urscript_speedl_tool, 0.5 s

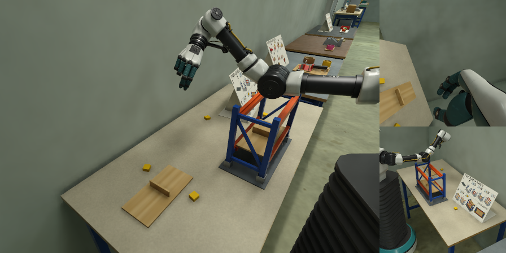R -17 295 709, -40 90 -19, -7 -24 -97, 24, tips 15 27 124, 23 66 125, 6 66 125, -10 40 66, -21 39 59. Base. Camera 679, 0 56 83, 100 0 0

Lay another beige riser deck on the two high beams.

speedl(in_tool([0.000, 0.001, 0.000, 0.00, 0.00, 0.00]), a=5)
rq_move(190)
set_thumb([0.000, 0.000, 0.000])
set_index([0.000, 0.000, 0.000])
set_middle([0.000, 0.000, 0.000])
set_ring([0.000, 0.000, 0.000])
set_little([0.000, 0.000, 0.000])
set_base([0.125, 0.103, -0.194])
